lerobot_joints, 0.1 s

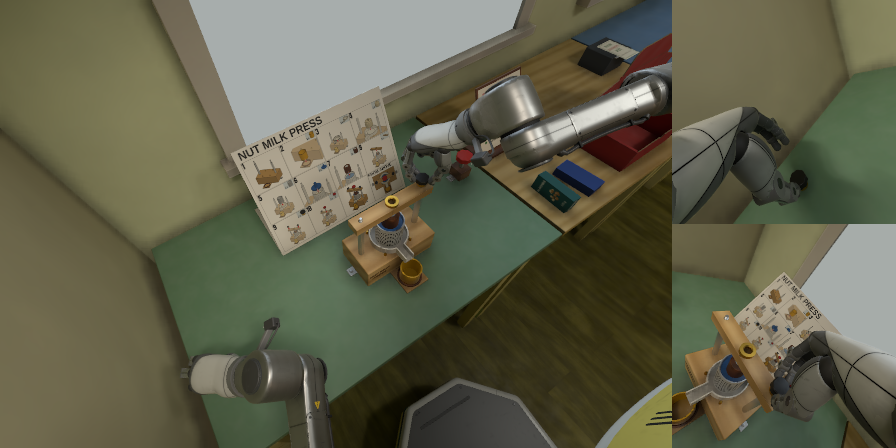R joints 62 48 -74 121 39 -65 61, 603 -52 242, 1 0 -100, 85 52 0, 21, tips 15 29 134, 27 67 135, 7 67 135, -11 47 60. L joints -7 30 -12 107 -22 -77 87, 494 509 68, 23 15 -96, -43 -87 -24, 59, tips 12 -13 134, 26 -88 136, 7 -89 136, -11 -43 71. Torso joints 888. Base. Camera 238 307 789, 53 -20 -83, -46 -89 -7
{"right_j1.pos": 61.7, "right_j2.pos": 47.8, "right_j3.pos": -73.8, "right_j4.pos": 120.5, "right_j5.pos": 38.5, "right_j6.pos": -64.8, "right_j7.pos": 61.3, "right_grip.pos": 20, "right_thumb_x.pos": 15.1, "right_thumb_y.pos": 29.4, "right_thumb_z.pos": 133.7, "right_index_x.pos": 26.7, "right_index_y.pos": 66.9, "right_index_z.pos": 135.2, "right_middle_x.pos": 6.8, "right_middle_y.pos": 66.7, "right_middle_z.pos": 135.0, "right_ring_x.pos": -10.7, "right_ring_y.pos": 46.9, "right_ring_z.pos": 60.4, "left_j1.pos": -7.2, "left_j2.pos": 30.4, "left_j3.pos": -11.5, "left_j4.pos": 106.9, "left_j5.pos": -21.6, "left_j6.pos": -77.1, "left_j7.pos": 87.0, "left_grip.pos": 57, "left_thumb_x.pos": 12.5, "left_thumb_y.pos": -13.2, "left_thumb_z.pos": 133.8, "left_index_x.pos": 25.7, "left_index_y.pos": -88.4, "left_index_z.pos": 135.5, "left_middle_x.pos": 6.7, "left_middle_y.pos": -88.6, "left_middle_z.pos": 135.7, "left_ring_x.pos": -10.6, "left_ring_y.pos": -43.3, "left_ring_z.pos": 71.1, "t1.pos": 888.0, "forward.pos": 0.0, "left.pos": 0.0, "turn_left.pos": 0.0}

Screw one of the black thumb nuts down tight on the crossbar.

{"right_j1.pos": 61.1, "right_j2.pos": 46.9, "right_j3.pos": -73.7, "right_j4.pos": 120.8, "right_j5.pos": 36.1, "right_j6.pos": -68.0, "right_j7.pos": 65.1, "right_grip.pos": 6, "right_thumb_x.pos": 12.1, "right_thumb_y.pos": 51.1, "right_thumb_z.pos": 126.8, "right_index_x.pos": 23.9, "right_index_y.pos": 56.7, "right_index_z.pos": 132.0, "right_middle_x.pos": 6.7, "right_middle_y.pos": 57.0, "right_middle_z.pos": 130.4, "right_ring_x.pos": -10.7, "right_ring_y.pos": 46.2, "right_ring_z.pos": 60.7, "left_j1.pos": -7.2, "left_j2.pos": 30.4, "left_j3.pos": -11.5, "left_j4.pos": 106.9, "left_j5.pos": -21.6, "left_j6.pos": -77.0, "left_j7.pos": 87.0, "left_grip.pos": 57, "left_thumb_x.pos": 12.2, "left_thumb_y.pos": -13.8, "left_thumb_z.pos": 133.8, "left_index_x.pos": 25.7, "left_index_y.pos": -88.6, "left_index_z.pos": 135.5, "left_middle_x.pos": 6.7, "left_middle_y.pos": -88.7, "left_middle_z.pos": 135.7, "left_ring_x.pos": -10.6, "left_ring_y.pos": -43.3, "left_ring_z.pos": 71.2, "t1.pos": 888.0, "forward.pos": -0.1, "left.pos": 0.1, "turn_left.pos": 0.0}
